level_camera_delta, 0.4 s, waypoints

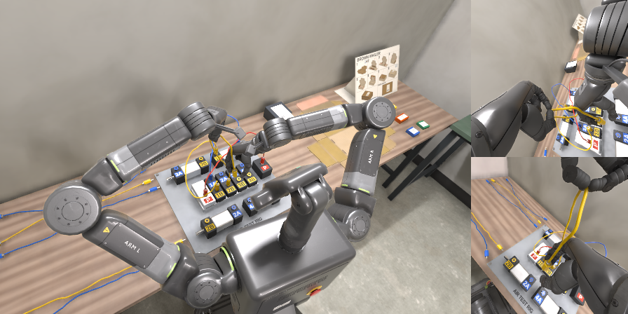R 80 760 579, -3 97 -26, -77 14 62, 32, tips 15 24 124, 24 70 125, 6 70 125, -10 40 66, -21 39 60. L 6 620 610, 5 98 19, -28 19 -94, 0, tips 18 -38 107, 19 -53 108, 7 -45 63, -10 -43 56, -22 -42 51. Base. Camera 1863, 7 76 64, 100 -10 0

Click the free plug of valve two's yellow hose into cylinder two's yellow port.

R500500500500500500501t500500500i500500500m500500500r500500500l500500500 L500500500t501491494i502509494m500500501r499500501l500500500 B500500500
